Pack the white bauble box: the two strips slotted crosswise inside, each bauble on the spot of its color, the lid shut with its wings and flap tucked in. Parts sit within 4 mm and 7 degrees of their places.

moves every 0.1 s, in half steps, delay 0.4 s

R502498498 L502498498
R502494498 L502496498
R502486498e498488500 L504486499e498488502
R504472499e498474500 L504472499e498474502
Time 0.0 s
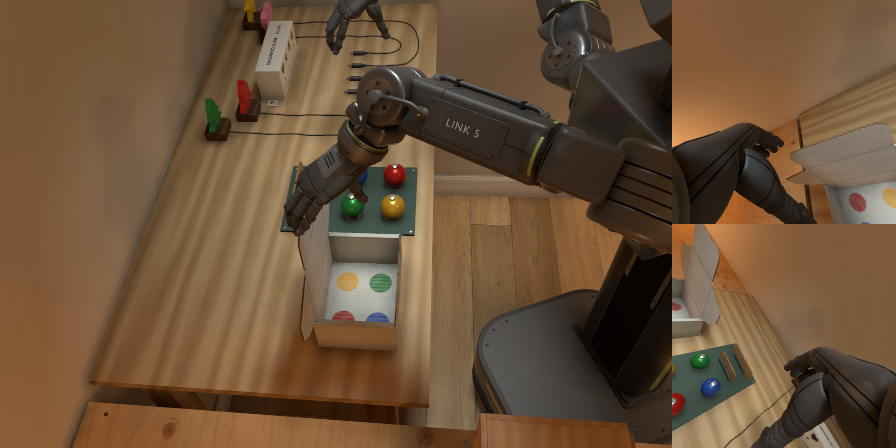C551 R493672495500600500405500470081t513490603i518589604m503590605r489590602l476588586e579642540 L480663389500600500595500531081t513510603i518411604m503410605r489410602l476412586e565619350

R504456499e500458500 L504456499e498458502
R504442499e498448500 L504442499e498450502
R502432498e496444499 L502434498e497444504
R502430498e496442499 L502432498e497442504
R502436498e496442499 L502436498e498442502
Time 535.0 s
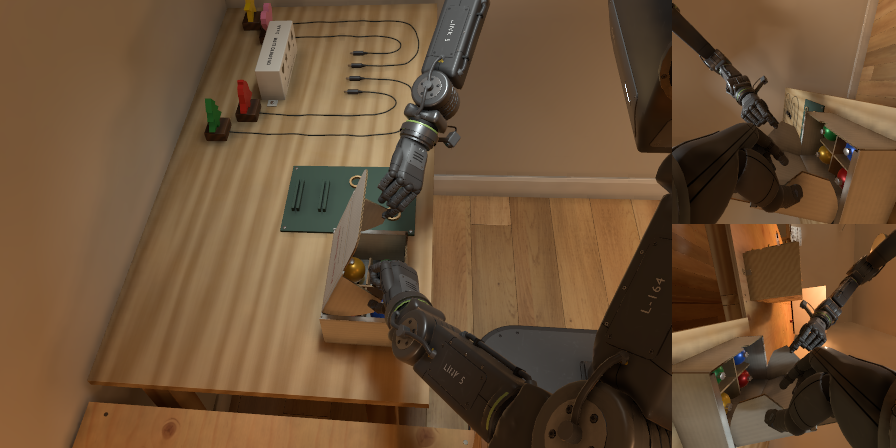C551 R499703422435573479510481402017t512519605i513560605m505536563r491533555l482532550e554636510 L495703380442573536468520407016t513481604i512441605m505464562r492466556l482467551e542629294

hold
R502498498 L504500503500502500500
R503498496498500502500
R503498494 L503500504
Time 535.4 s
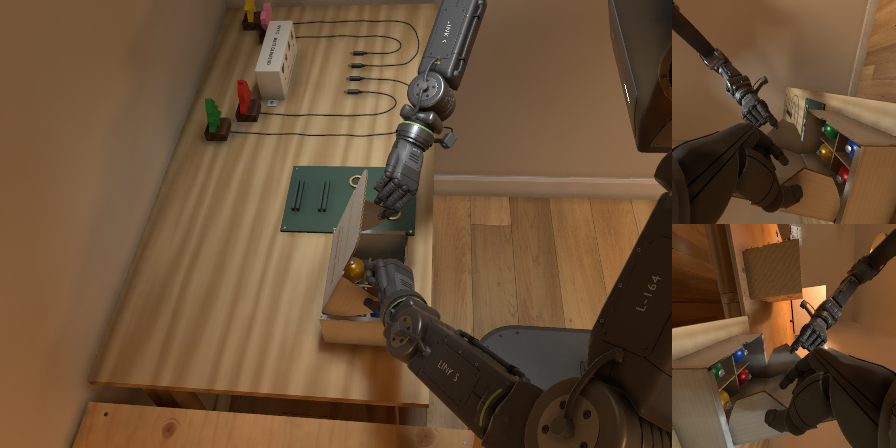C551 R498703422435573479511481402017t512519605i513560605m505536563r491533555l482532550e554636510 L493703380442573536468520407016t513481604i512441605m505464562r492466556l482467551e541629294

R503500494 L503498506
R503498494 L503498506
R501498494 L505498507
R501498492 L505500509
R501500490 L505500511
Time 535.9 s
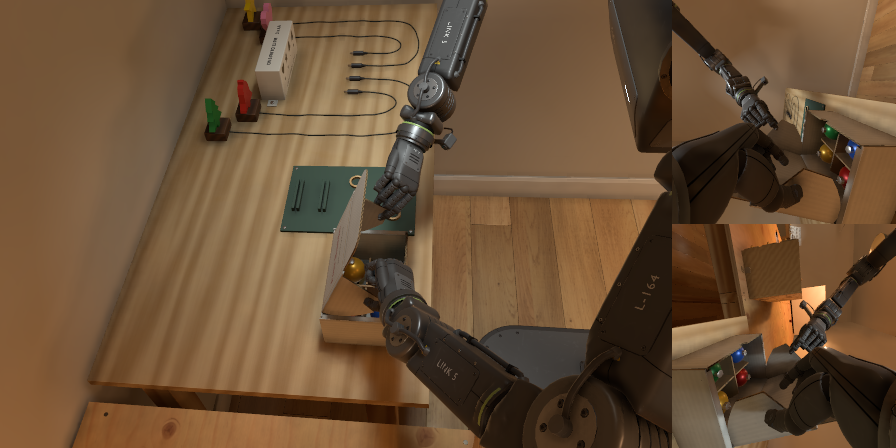C551 R498703421435573478511480403017t512519605i513560605m505536563r491533555l482532550e554637509 L494703381442573537467520408016t513481604i512441605m505464562r492466556l482467551e541629294

R502500488 L504500513
R502500486 L504500515
R504500486 L506502515
R504502486500500502500 L506502513
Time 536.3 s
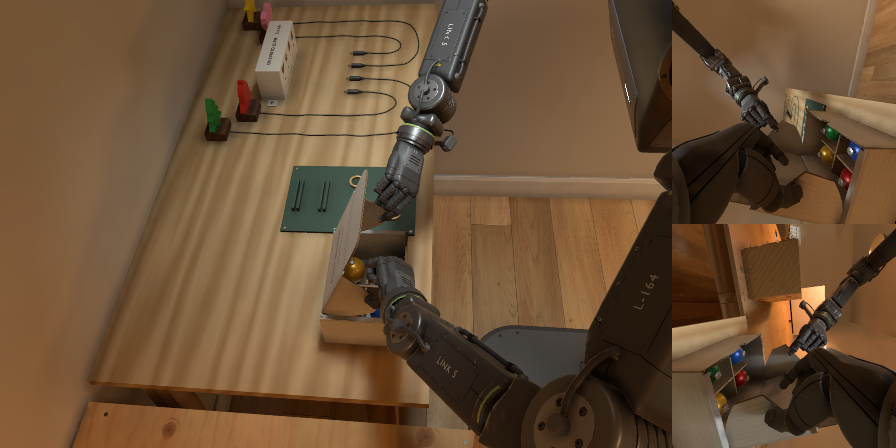C551 R498703420435572478511480403017t512519605i513560605m505536563r491533555l482532550e554638509 L494703382442573537467520408017t513481604i512441605m505464562r492466556l482467551e541630295

R507506491501500504500t500502499 L509506509500500502500
R509510493501500506500 L511510506499500506500
R513514496501500506500 L514514504501500508500t500498501
R515516496501500508500t501503500 L514516502501500508500
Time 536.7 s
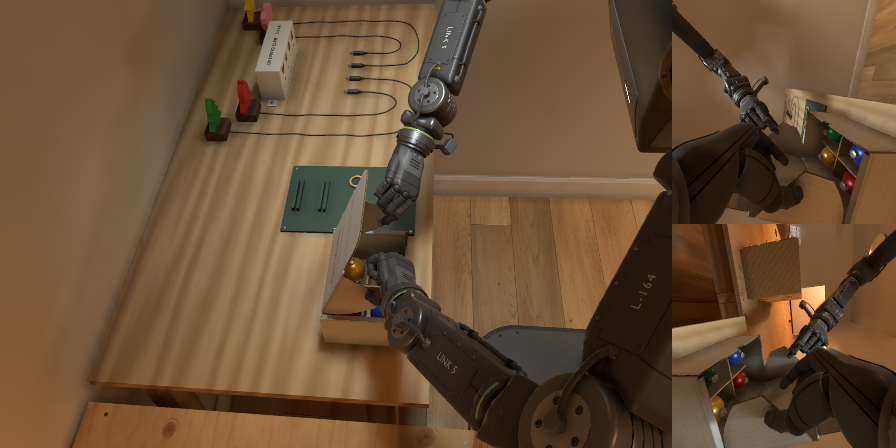C551 R498703418435572478511480403018t512518605i513560605m505536563r491533555l482532550e553638507 L494704384442573537467520408017t513482604i512441605m505464562r492466556l482467551e540631296

R514518498501500508500 L514518500501500508500
R514518498501500508500 L514518498501500508500t500498500
R512518500 L512518498
R510514501499500506500 L510514497501500506500t500498499
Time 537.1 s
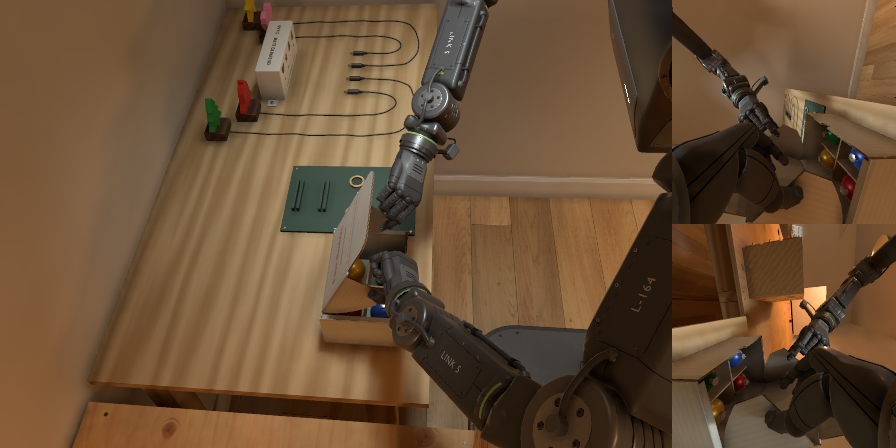C551 R499705417433571478511481402018t512518604i513560605m505536563r491533555l482532550e555641507 L496705385440571537467519408017t512482605i512441605m505464562r492466556l482467551e543634296

R508510503 L506510497
R505506505499500504500 L504506497
R505502507 L503502494
R503500506 L503500494
